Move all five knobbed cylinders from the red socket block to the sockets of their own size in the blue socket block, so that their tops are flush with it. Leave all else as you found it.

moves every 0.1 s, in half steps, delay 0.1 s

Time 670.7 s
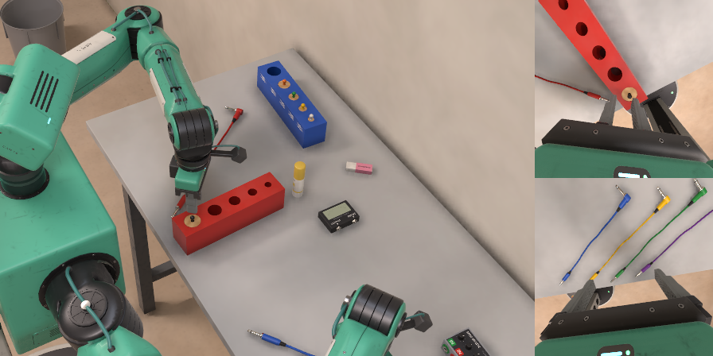C547 R548810424499600500549500413110e499771345 L472824531500600500481500402028e440780617

L492520491
L496512499
hold
hold
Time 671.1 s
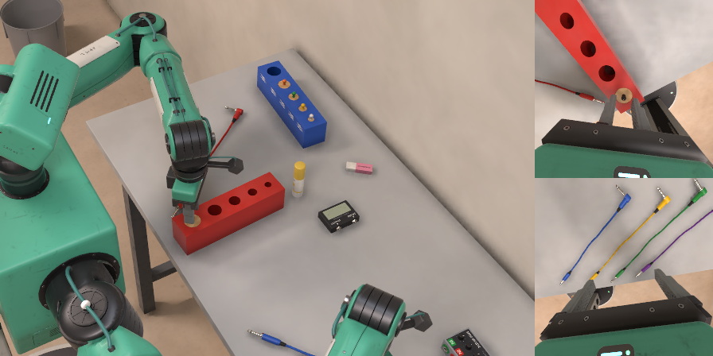C547 R547810424499600500549500413110e499771345 L471828530500600500481500402028e440782616

hold
L499508502
L499516502
L499516502
L497512500
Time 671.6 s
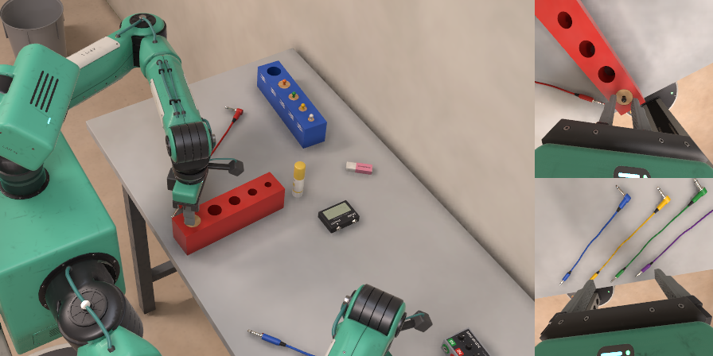C547 R547810424499600500549500413110e499771345 L471830530500600500481500402028e440783616

L497506500
hold
hold
L497498500500500500472
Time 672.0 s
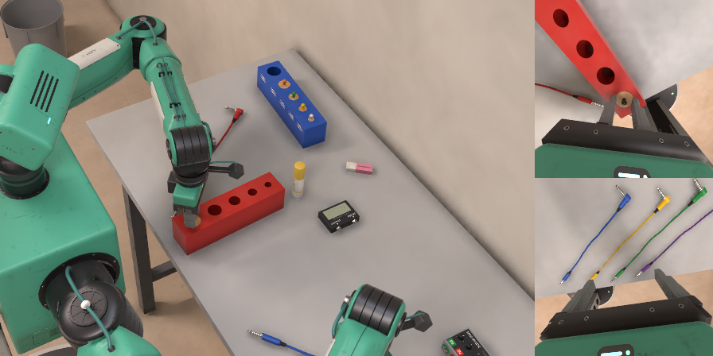C547 R548810424499600500549500413110e499771345 L471831530500600500481500402028e440784616

hold
hold
hold
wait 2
L497476500
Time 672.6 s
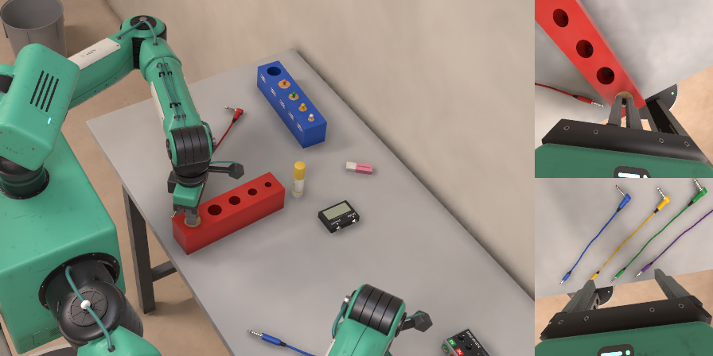C547 R548810424499600500549500413110e499771345 L471831530500600500481500402009e440784616

L497446500e504462501
L499418502
L501400506
L506412525
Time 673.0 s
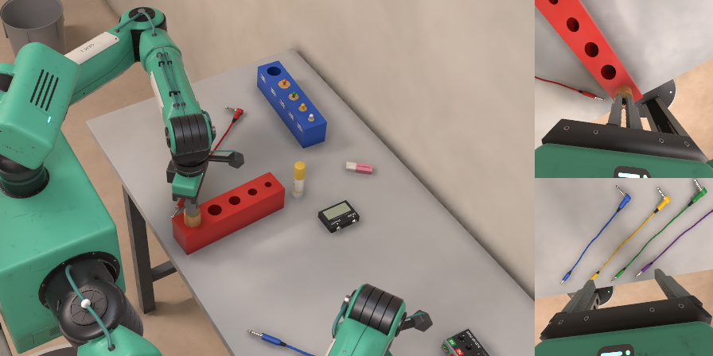C547 R547810424499600500549500413110e499771345 L472818530500600500481500402009e441774616

L514434547
L524462574
L528482591
L531492597e435490538
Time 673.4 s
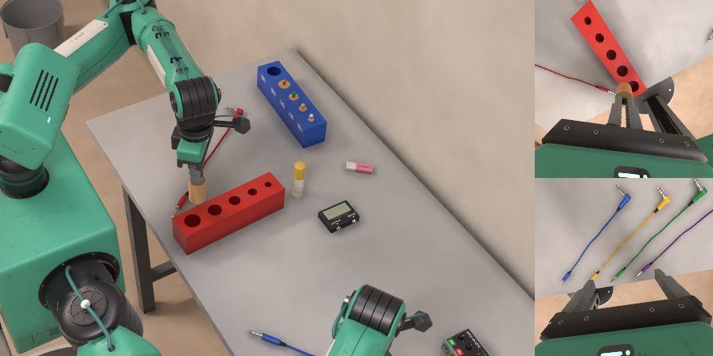C547 R547810424499600500549500413110e499771345 L476806542499600500481500402009e431770623

Re503500502 L534498597501498498500e436474534
L534498597e445486525
L532500599e454506520
L532498599e458504518
